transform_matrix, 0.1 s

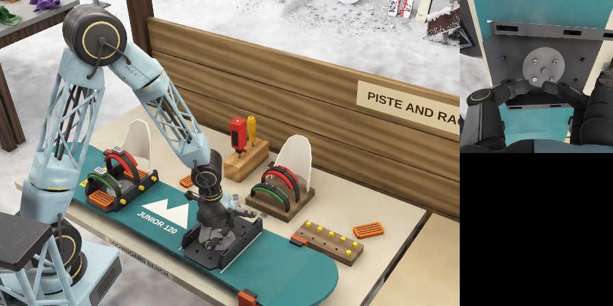R 420 -290 88, 10 -3 -99, 95 -29 10, 20, tips 0 -23 157, 30 121 160, 0 20 160, -30 121 160. Base. Camera -652 -810 1239, 75 33 -58, 36 -93 -6
matrix: 0.287 0.953 0.098 0.420 0.958 -0.285 -0.029 -0.290 0.001 0.102 -0.995 0.088; gripper: 0.020; thumb: 0.000 -0.023 0.157; index: 0.030 0.121 0.160; middle: 0.000 0.020 0.160; ring: -0.030 0.121 0.160
base: 0.000 0.000 0.000

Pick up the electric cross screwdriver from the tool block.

matrix: 0.287 0.953 0.096 0.420 0.958 -0.286 -0.028 -0.290 0.001 0.100 -0.995 0.101; thumb: 0.000 -0.023 0.158; index: 0.030 0.124 0.157; ring: -0.030 0.125 0.157
